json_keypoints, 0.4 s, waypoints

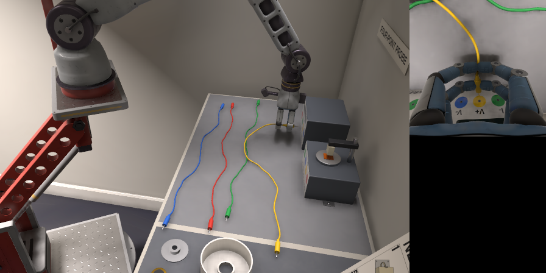R 780 -205 40, -1 0 -100, 57 82 0, 0, tips 19 -6 130, 18 7 130, -18 10 129, -18 -10 129. Base. Camera 172 -1034 675, 30 77 -56, 94 -35 1
{"arm": {"points": [781.0, -205.5, 159.6, 774.6, -213.5, 39.6, 786.1, -197.1, 39.6], "thumb": [18.6, -6.2, 130.2], "index": [18.4, 6.7, 130.3], "middle": [-18.4, 10.3, 128.7], "ring": [-18.4, -10.4, 129.0]}, "base": [0.0, 0.0, 0.000]}

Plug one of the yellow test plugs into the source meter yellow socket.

{"arm": {"points": [795.2, -215.2, 160.0, 788.6, -223.2, 40.0, 800.1, -206.8, 39.9], "thumb": [18.5, 12.6, 115.1], "index": [18.4, -21.7, 106.5], "middle": [-18.4, -15.5, 109.2], "ring": [-18.4, 16.1, 108.7]}}
